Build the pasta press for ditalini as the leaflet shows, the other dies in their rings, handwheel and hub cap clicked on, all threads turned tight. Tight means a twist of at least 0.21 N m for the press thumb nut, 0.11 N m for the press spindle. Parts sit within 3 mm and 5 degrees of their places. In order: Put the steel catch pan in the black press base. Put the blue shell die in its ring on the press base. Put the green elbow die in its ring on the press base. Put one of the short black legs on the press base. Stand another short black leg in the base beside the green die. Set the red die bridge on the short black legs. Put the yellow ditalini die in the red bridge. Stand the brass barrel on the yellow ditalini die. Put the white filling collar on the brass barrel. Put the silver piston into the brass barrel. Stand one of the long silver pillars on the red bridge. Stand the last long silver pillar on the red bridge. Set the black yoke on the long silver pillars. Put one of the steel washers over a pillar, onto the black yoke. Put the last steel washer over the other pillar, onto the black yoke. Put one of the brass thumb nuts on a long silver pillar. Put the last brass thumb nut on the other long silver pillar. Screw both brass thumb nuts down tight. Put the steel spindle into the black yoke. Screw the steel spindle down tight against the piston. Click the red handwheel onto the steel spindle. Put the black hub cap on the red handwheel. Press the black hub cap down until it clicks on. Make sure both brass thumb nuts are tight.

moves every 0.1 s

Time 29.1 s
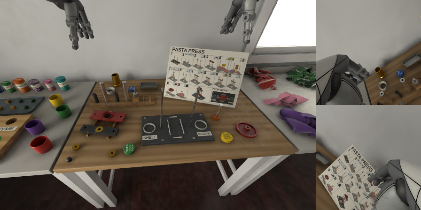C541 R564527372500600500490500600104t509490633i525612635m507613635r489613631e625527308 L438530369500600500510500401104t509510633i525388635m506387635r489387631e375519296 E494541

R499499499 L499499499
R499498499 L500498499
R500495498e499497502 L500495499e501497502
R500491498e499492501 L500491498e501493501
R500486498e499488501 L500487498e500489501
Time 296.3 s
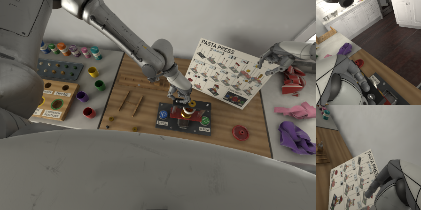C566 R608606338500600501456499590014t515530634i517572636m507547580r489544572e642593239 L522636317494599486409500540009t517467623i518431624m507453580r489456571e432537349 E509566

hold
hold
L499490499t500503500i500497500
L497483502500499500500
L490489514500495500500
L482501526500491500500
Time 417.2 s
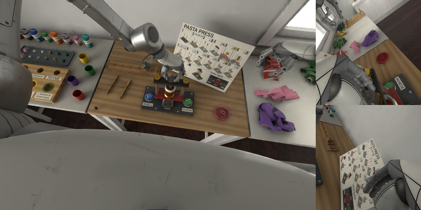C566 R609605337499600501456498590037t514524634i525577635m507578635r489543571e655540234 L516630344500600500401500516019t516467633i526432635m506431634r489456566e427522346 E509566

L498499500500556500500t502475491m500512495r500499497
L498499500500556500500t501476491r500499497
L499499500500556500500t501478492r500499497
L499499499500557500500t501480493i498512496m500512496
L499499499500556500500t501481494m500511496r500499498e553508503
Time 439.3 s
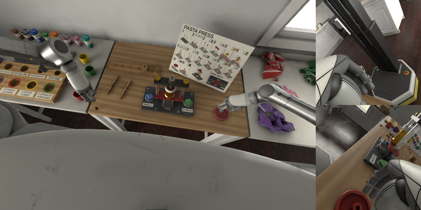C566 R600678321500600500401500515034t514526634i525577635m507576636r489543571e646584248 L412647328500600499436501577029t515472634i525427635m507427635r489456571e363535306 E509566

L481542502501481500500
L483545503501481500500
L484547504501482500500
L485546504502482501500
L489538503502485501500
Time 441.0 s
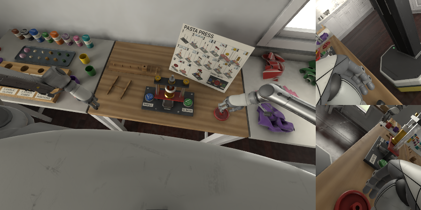C566 R600678321500600500401500515034t514526634i525577635m507576636r489543571e646584248 L401679331500600500409500541029t515472634i525427635m507427635r489456571e362556304 E509566

hold
R500505499
R500512499
R500518499
R500520499
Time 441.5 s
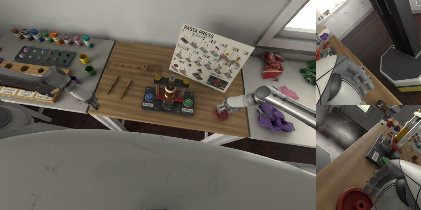C566 R600684322500600500401500515034t514526634i525577635m507576636r489543571e645587249 L401679331500600500409500541029t515472634i525427635m507427635r489456571e362556304 E509566

R500518499
R500512499t500501500i500499500m500498499
R500507499t501504500i500496500m500494499
R500504499m500495500
Ri500496500m500496500
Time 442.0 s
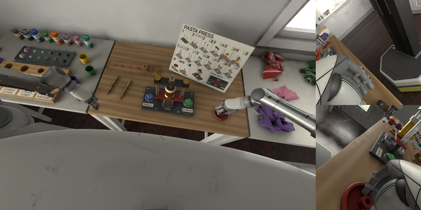C566 R600689322500600500401500515027t515529634i525573635m507571635r489543571e642591250 L401679331500600500409500541029t515472634i525427635m507427635r489456571e362556304 E509566

Rt500503500i500496500m500496500
Ri500496500m500495500
Rt500503500i500495500
Rt500503500i500495500m500501500
Rt500503500i500495500m500502500
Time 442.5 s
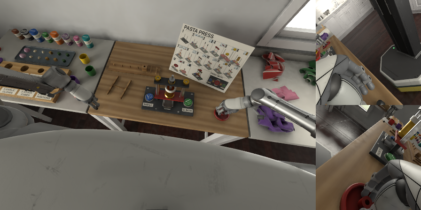C566 R600689322500600500401500515019t516532634i526567636m507568635r489543571e642591250 L401679331500600500409500541029t515472634i525427635m507427635r489456571e362556304 E509566

Rt500499500i500499500m500499500
Rt500506498i499496498m500494498r500500499
Rt501514496i499493497m500491497r500500497
Rt502519494i499491497m499491496
Rt501514496i499493498m499494498r500500497
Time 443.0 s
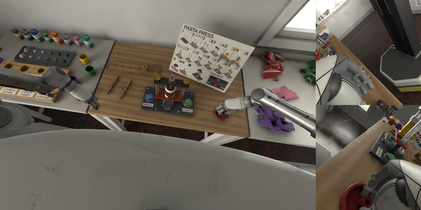C566 R600689321500600500401500515015t516534633i526566635m507565634r489543569e642591250 L401679331500600500409500541029t515472634i525427635m507427635r489456571e362556304 E509566

Rt501514496r500500497
Rt501513496r500500497
R500498499t501513496r500500497
R500491499t501514496r500501497
R499481499t500513496r500501497
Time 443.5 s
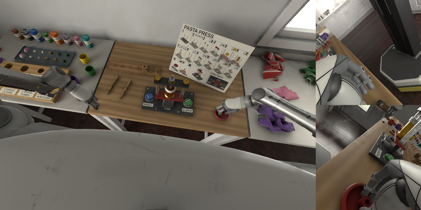C566 R600687321500600500401500515015t516534633i526566635m506565635r489544564e643590249 L401679331500600500409500541029t515472634i525427635m507427635r489456571e362556304 E509566

R493468501t500513496r500501497
R486458503t500514496i498492498m500493497
R475455506t501517495i498491497m500492497r500501498
R467456509500500501500t501519494i498490497m500491496
R463457510t501520493i499489496r499502499
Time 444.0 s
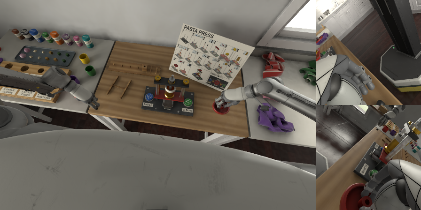C566 R588665325500600500401500515015t516534633i525566635m506565635r489545561e647582250 L401679331500600500409500541029t515472634i525427635m507427635r489456571e362556304 E509566

R462457510t501520493e501489517
R463458509t501519493
R463458508t500519494m500491496 L500499499
R462458509t500519494
R461459510t500519494
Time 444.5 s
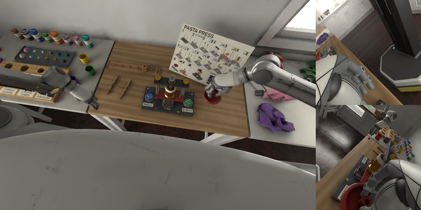C566 R568643331500600500401500515014t516535634i526565635m507565635r488547560e646577260 L401679331500600500409500541029t515472634i525427635m507427635r489456571e362556304 E509566

R460460510t500519494
R460461510t500519494
R459462511t500519493
R458463511t500519493
R456467511t500519493
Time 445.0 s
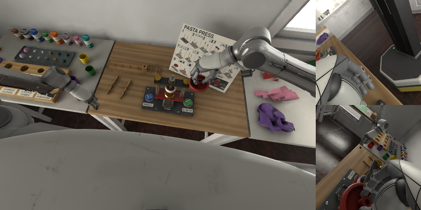C566 R546623337500600500401500515014t516535633i526565635m507565635r488547560e639577277 L401679331500600500409500541029t515472634i525427635m507427635r489456571e362556304 E509566

R453473511t500519494
R451480512t500519494
R450486512t500519494
R457497510t500519494
R466505507t500519493
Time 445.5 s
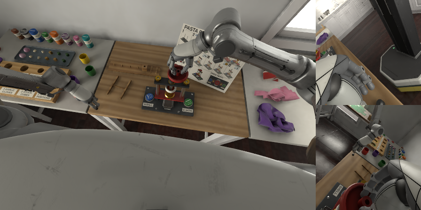C566 R521616343500600499401501515014t516535634i526565635m507565635r488547560e623579298 L401679331500600500409500541029t515472634i525427635m507427635r489456571e363556303 E509566

R482505503t500519493
Rt500519493
R502500498t500519494
Rt500519494
Rt500519494
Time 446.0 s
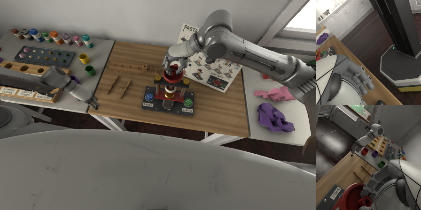C566 R517617344500600500401500515014t516535634i526565635m507565635r488547560e618581300 L401679331500600500409500541029t515472634i525427635m507427635r489456571e362556304 E509566

R501502499501500501500t500519493
R501504498t500519493
R502505497501500501500t500519493
R502504498t500519493
R501503498t500519494
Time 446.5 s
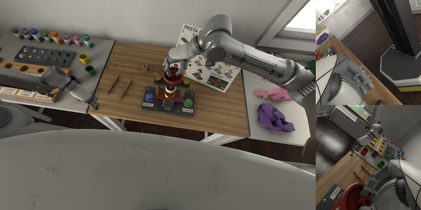C566 R518620344498600501401498515014t516535633i526565635m507565635r488547560e619583299 L401679331500600500409500541029t515472634i525427635m507427635r489456571e362556304 E509566

Rt500519494
R501500499t500519494
R501499499t500519493
Rt500519493
Rt500519493
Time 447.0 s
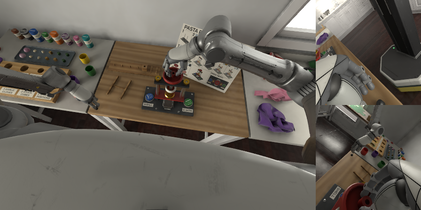C566 R518620344499600501401498515014t516535633i526565635m507565635r488547560e619584299 L401679331500600500409500541029t515472634i525427635m507427635r489456571e362556303 E509566

Rt500519493m499490495
Rt500519494
Rt500519494
R502499498t500519494
Rt500519494
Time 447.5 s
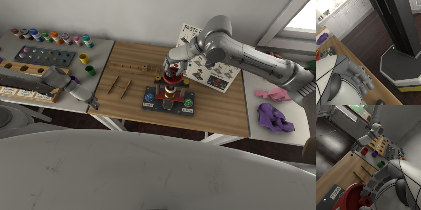C566 R518620344498600501401498515014t516535634i526565635m506564635r488547560e619584298 L401679331500600500409500541029t515472634i525427635m507427635r489456571e362556303 E509566

Rt499519493
Rt499519493
Rt499519493
R501501499t501531486i496484494m500484492
R501506499t504544476i495477490m499478487
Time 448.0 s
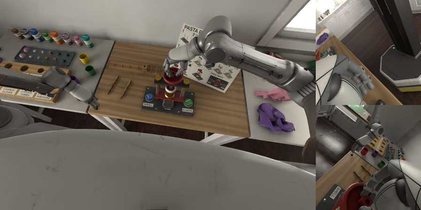C566 R518621344498600501401498515013t516536633i526565635m506565635r488547560e619584298 L401679331500600500409500541029t515472634i525427635m507427635r489456571e362556304 E509566

R501511498t504544475i495476489m499477487
R501515498t504543476
R502516498t504543476i498473488
R502513498t504543476i502473488
R501511498t504544475
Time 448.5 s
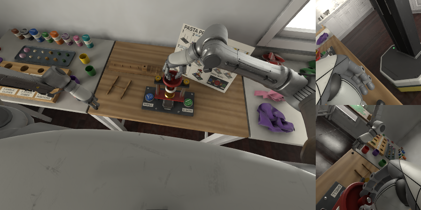C566 R518627344498600502401497515012t516536633i527565635m507565634r488547560e619587297 L401679331500600500409500541029t515472634i525427635m507427635r489456571e362556304 E509566

R501515498t503543476i494477490
R502517498t506545475i495476489m498478488
R502517498t506545474
R502517498t506545474
R502517498498501499500t506545475
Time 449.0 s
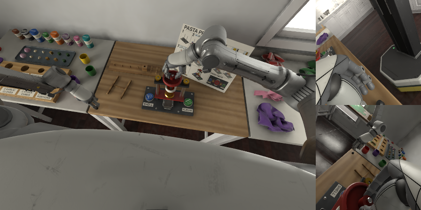C566 R518628345498600503401497515013t516535633i519566635m507563633r488547560e618588298 L401679332500600500409500541029t515472634i525427635m507427635r489456571e363557305 E509566

Rt506545475
Rt506545475
Rt506545475
R503515497t506545475
R503513497t506545475
R503509497t506545475
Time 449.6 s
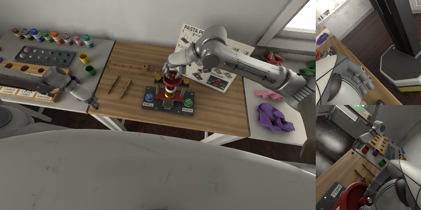C566 R518627345498600502401497515014t516535633i519566635m507564633r488547560e618588297 L401679332500600500409500541029t515472634i525427635m507427635r489456571e363556305 E509566

R502503497t506545475
R502499497t506545475
R502497497t506545475
R502496497t506545475i502474489
Rt506545475
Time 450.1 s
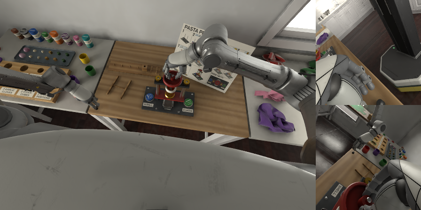C566 R518627344498600501401498516013t516536633i525567636m508564634r488547560e619587296 L401679331500600500409500541029t515472634i525427635m507427635r489456571e363556303 E509566

Rt506544475i500473488m498477487
Rt506544475i493476488
Rt506543475m498476486
Rt507544475
R501498498t507544475i499473488m499477487
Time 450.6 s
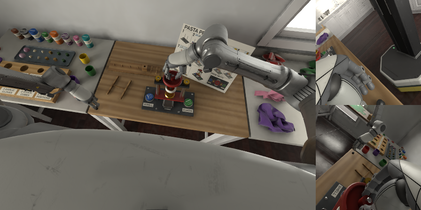C566 R518627344498600501401498515013t516536633i523567635m506564635r488547560e619587296 L401679331500600500409500541029t515472634i525427635m507427635r489456571e362556303 E509566

R501499498t503524490i500486495m499488494
Rt500501500i501500500m499500500
Rt500499500i502500500m500501500
Ri499500500
Ri499500500m501501500
Rt500500499i500501500
